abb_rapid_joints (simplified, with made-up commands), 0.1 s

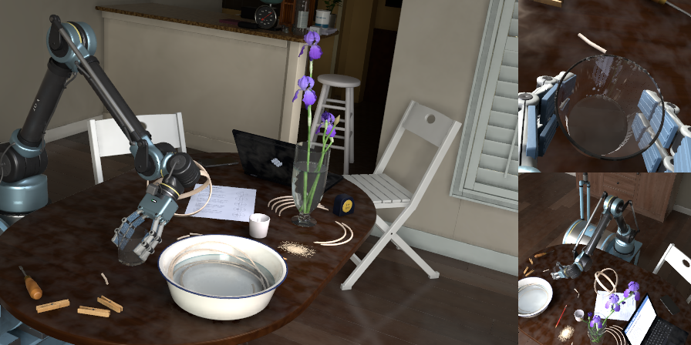R joints 95 30 130 -47 94 -87, 18 -653 794, -73 13 -67, 17 99 0, 75. Camera -1164 -1561 1565, 85 40 -34, 45 -89 9
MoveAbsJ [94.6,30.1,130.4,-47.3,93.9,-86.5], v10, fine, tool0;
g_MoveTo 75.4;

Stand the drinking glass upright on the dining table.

MoveAbsJ [94.6,30.1,130.3,-47.3,93.9,-86.5], v10, fine, tool0;
g_MoveTo 65.9;
